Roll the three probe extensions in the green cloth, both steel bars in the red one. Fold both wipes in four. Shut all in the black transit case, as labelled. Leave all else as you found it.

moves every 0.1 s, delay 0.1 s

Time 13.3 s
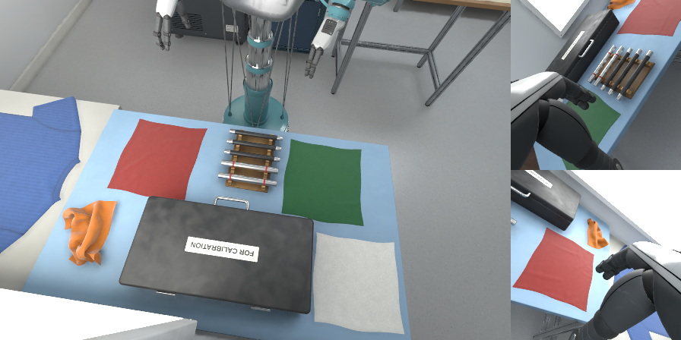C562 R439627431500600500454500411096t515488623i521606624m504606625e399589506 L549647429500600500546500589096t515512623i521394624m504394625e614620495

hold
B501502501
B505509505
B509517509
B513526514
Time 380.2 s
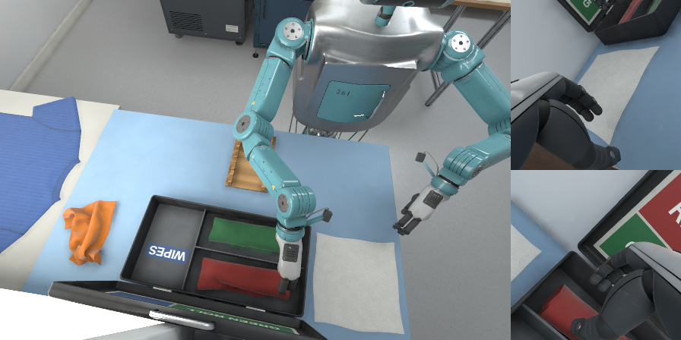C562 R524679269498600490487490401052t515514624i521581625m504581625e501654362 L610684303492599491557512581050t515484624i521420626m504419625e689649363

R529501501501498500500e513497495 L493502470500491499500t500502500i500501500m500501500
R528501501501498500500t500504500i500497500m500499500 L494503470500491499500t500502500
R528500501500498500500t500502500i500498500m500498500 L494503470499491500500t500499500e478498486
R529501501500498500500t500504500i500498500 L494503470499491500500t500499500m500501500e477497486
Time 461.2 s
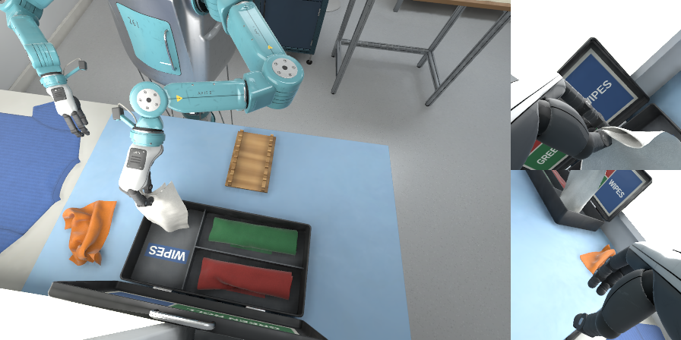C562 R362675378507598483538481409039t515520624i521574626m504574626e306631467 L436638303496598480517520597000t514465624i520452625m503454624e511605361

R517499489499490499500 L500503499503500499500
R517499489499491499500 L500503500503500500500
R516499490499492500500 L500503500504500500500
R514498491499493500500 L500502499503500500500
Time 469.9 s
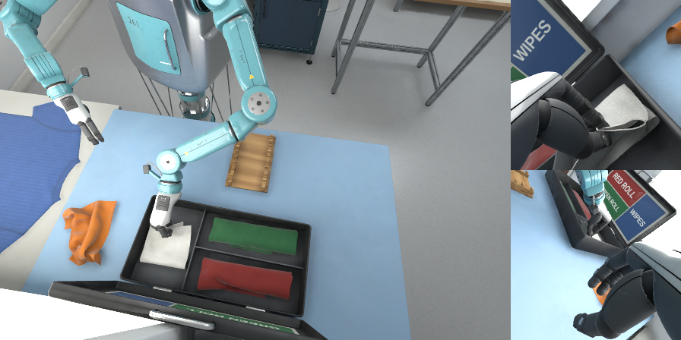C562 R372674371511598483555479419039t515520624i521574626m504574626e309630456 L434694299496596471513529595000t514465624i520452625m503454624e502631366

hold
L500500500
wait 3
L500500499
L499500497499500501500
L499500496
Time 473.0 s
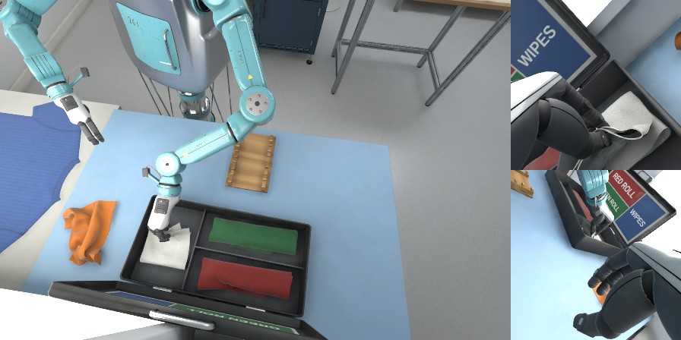C562 R372674371511598483555479419039t515520624i521574626m504574626e309630456 L433691295496595468513532594000t514465624i520452625m503454624e501629365

L499486492502500500500
L499486491502500499500
L499487490502500499500
L498488489502500500500
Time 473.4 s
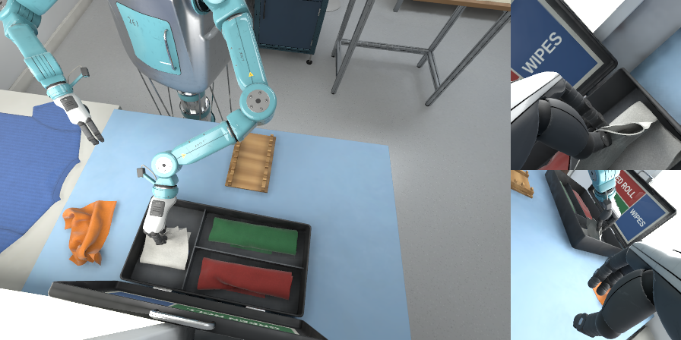C562 R372674371511598483555479419039t515520624i521574626m504574626e309630456 L433685291496596471513529595000t514465624i520452625m503454624e500626363

L499488489502500500500
L498489488
L498490487
L498491487
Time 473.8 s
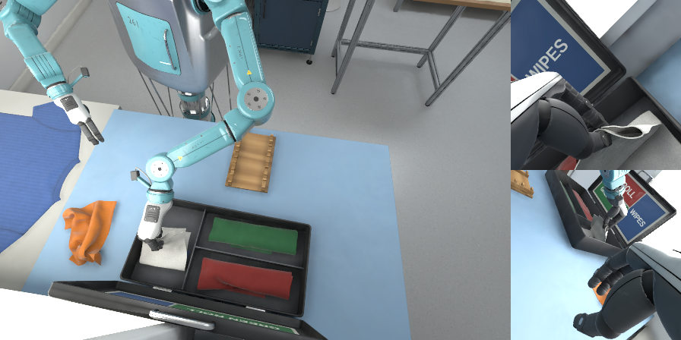C562 R372674371511598483555479419039t515520624i521574626m504574626e309630456 L432680286496596473513527595000t514465624i520452625m503454624e498624361

L499492487501500500500
L499493486
L498495486e490493494
L498496485
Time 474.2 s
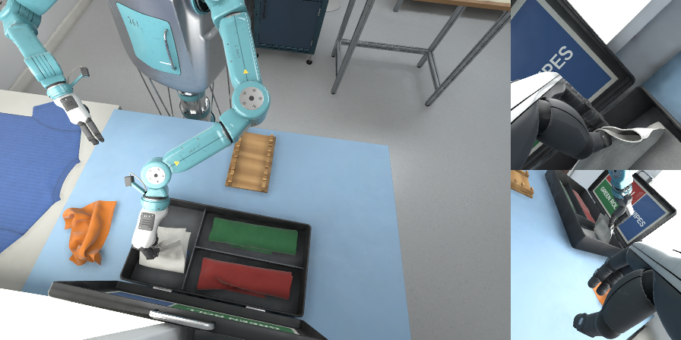C562 R372674371511598483555479419039t515520624i521574626m504574626e309630456 L431677281496597474513526596000t514465624i520452625m503454624e494622359

L498498484
L498501485
L498502487
L498502489
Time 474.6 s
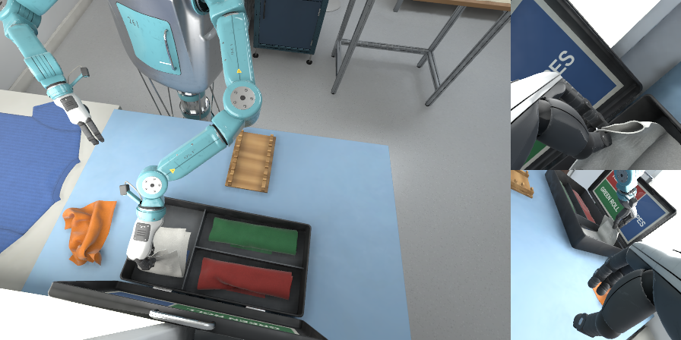C562 R372674371511598483555479419039t515520624i521574626m504574626e309630456 L430677274496597474513526596000t514465624i520452625m503454624e489621358

L499502491
L499502494
L500501497
hold
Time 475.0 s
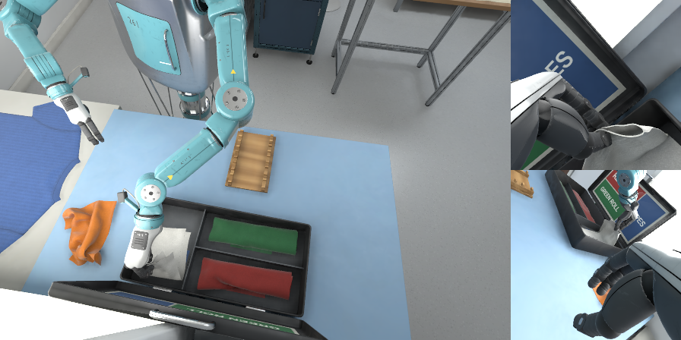C562 R372674371511598483555479419039t515520624i521574626m504574626e309630456 L430677271496596474513526596000t514465624i520452625m503454624e486621357

hold
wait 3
L500501501
L501501504
L501501507
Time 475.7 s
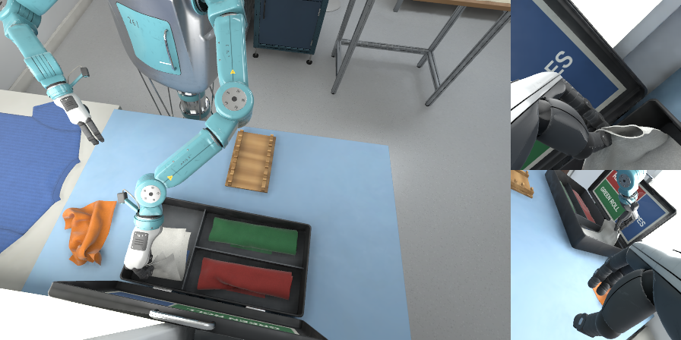C562 R372674371511598483555479419039t515520624i521574626m504574626e309630456 L430678271496596474513526596000t514465624i520452625m503454624e486622358

L502501508
L502501510
L501502512499500500500
L502503512
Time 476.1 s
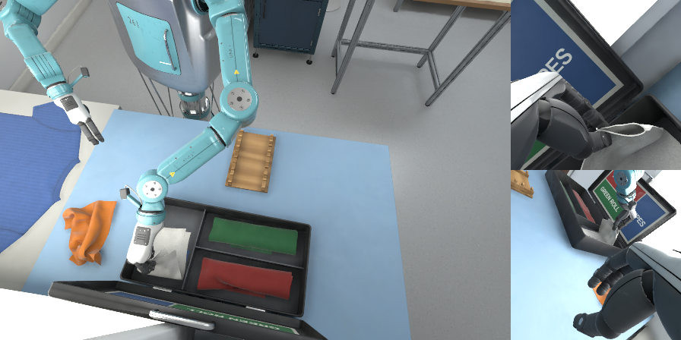C562 R372674371511598483555479419039t515520624i521574626m504574626e309630456 L430678275496596474513527595000t514465624i520452625m503454624e490623359

L502504512
L501505512499500500500
L502506512498500500500
L501505511
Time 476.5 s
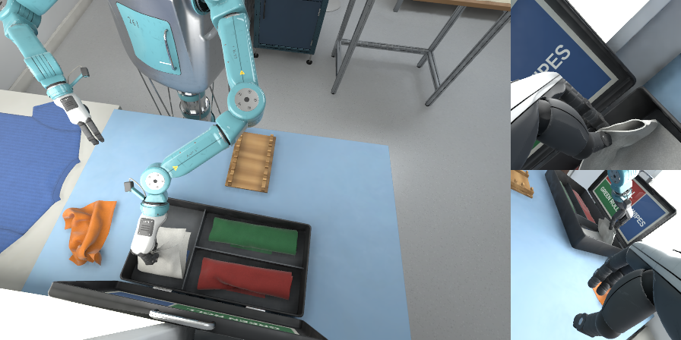C562 R372674371511598483555479419039t515520624i521574626m504574626e309630456 L431680280496596472513528595000t514465624i520452625m503454624e494624360

L501506511499500501500
L501506511498500501500
L501507511498500500500
L501507511498500500500
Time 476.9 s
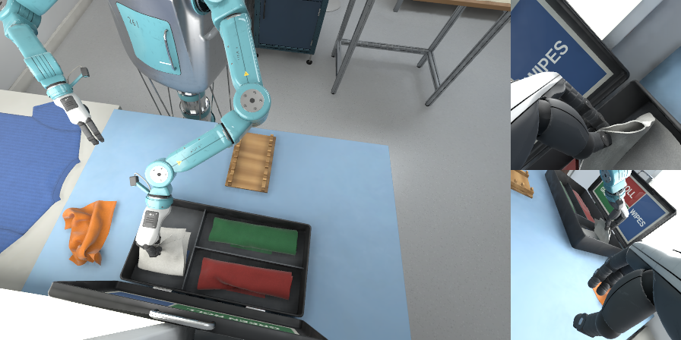C562 R372674371511598483555479419039t515520624i521574626m504574626e309630456 L432682285495595469513531594000t514465624i520452625m503454624e497626362

L501508510498500500500
L501508510498500500500
L501509510498500500500
L501509509498500501500e504503503
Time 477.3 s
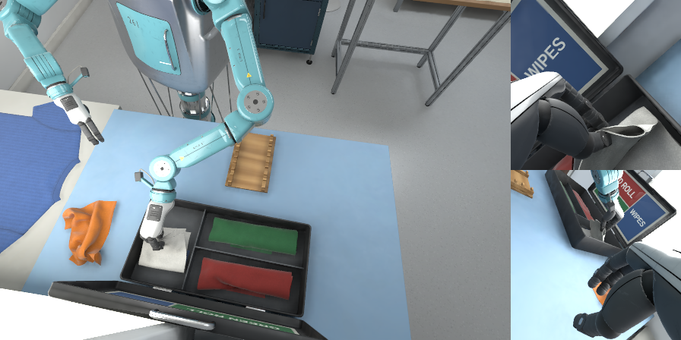C562 R372674371511598483555479419039t515520624i521574626m504574626e309630456 L432686289495594466513534593000t514465624i520452625m503454624e499629364

L501510509497500501500
L501510508497500500500
L501511508497500500500
L500511508497500500500
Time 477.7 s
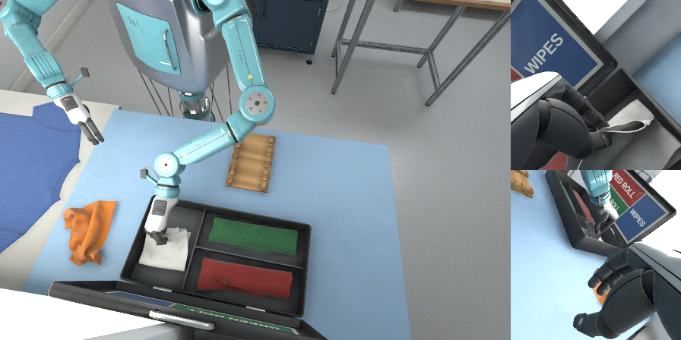C562 R372674371511598483555479419039t515520624i521574626m504574626e309630456 L433690293495592462513538592000t514465624i520452625m503454624e501631366

L500511507497500500500
L500510506497500501500
L500509504497500501500
L501508503
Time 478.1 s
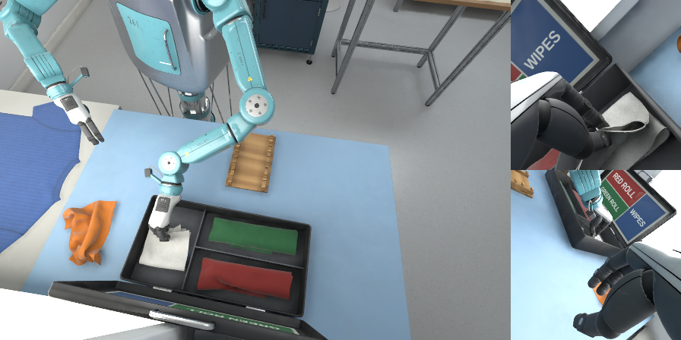C562 R372674371511598483555479419039t515520624i521574626m504574626e309630456 L433694295494591458512542590000t514465624i520452625m503454624e501635368

L501505502499500500500
hold
hold
hold
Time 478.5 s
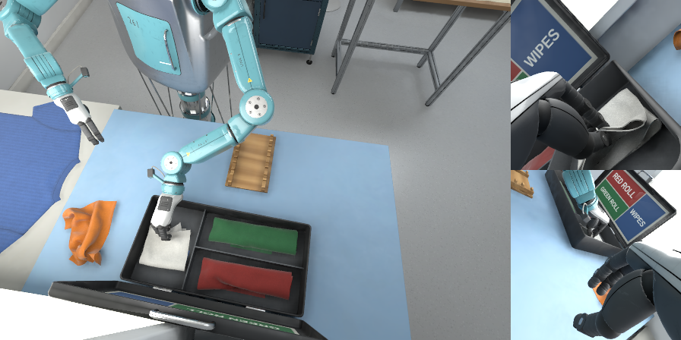C562 R372674371511598483555479419039t515520624i521574626m504574626e309630456 L433696296494590457513544589000t514465624i520452625m503454624e501635368

Lt503483494i500512495m501503498
Lt502491497i501503498m501496500
Lt501500500i500491500m500488501
Lt500503501i499485502m500487501
Lt501505501i499487500m500489501
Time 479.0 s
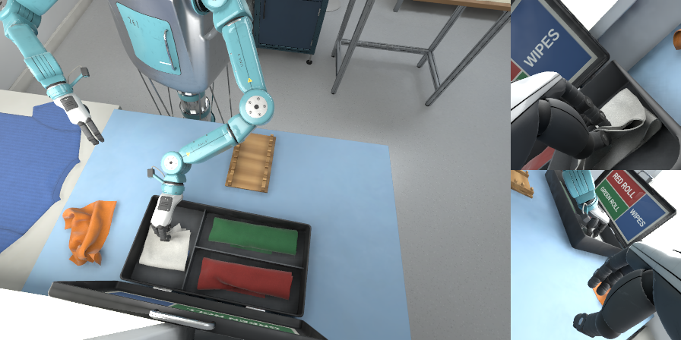C562 R372674371511598483555479419039t515520624i521574626m504574626e309630456 L433696296494590457513544589002t515464623i522447625m504446625e501635368

Li499493500m501495500
Li500499499
Li500501500
hold
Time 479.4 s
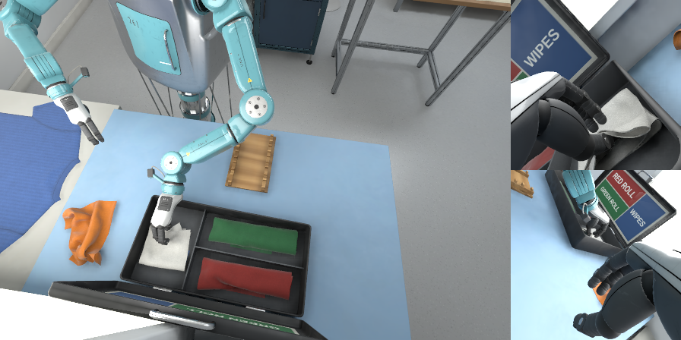C562 R372674371511598483555479419039t515520624i521574626m504574626e309630456 L433696296494590457513544589015t515468624i521439625m505439625e501635368

hold
L500501501501500500500t500502500i500498500m500498500
L500501503504500499500
L500500504506500499500t500504500i500496500m500496500
L500500504506500499500
